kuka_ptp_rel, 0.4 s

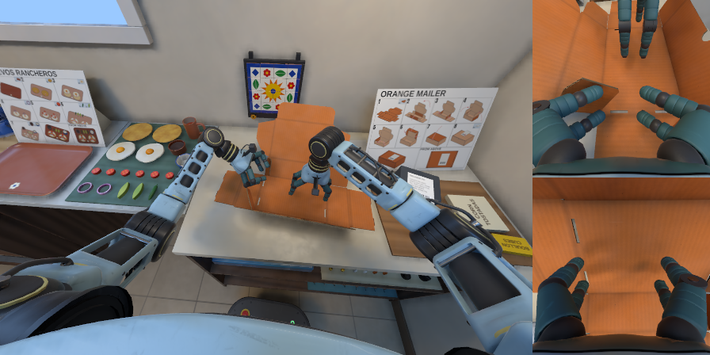R joints 54 22 -61 85 56 -98 -34, 504 -87 42, 1 1 -100, 6 100 1, 101, tips 19 -57 131, 19 60 131, -19 57 131, -19 -57 131. L joints 33 15 -18 73 72 -89 12, 538 72 57, -2 -77 -63, -100 6 -4, 40, tips 19 28 112, 19 -28 112, -19 -29 113, -19 28 113. Torso joints 734. Base. Head 8 52. Camera 132 12 577, 61 9 -79, 14 -99 0

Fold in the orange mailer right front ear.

R: PTP_REL {A1 -9.50, A2 15.86, A3 12.55, A4 19.07, A5 6.03, A6 4.56, A7 12.35}
R: GRIP(92.0)
R: SET_thumb({thumb_x 0.0, thumb_y 3.3, thumb_z 0.0})
R: SET_index({index_x 0.0, index_y -4.2, index_z -0.7})
R: SET_middle({middle_x 0.0, middle_y -3.6, middle_z -0.9})
R: SET_ring({ring_x 0.0, ring_y 3.0, ring_z -0.6})
L: PTP_REL {A1 11.98, A2 0.68, A3 -17.45, A4 11.60, A5 -10.60, A6 -9.81, A7 -18.59}
L: GRIP(40.5)
SET_base({forward 0.0, left -0.1, turn_left -0.01})
